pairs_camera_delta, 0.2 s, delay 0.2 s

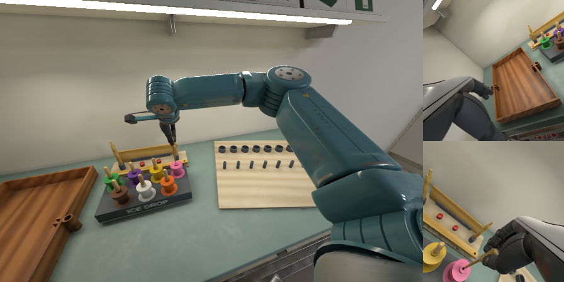R -147 -2 523, 1 82 58, -17 -57 81, 4, tips 16 37 124, 24 56 126, 7 56 126. L -485 214 15, 0 84 54, 62 43 -66, 96, tips 15 12 123, 21 -106 124, 4 -106 125. Base. Head -38 33. Camera 503, 0 -84 -54

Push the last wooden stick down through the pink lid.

R: position x=+0 y=+15 z=+10 grip=-4 thumb thumb_x=+1 thumb_y=+10 thumb_z=-3 index index_x=-1 index_y=-5 index_z=-2 middle middle_x=+0 middle_y=-5 middle_z=-2 | L: position x=+0 y=+0 z=+0
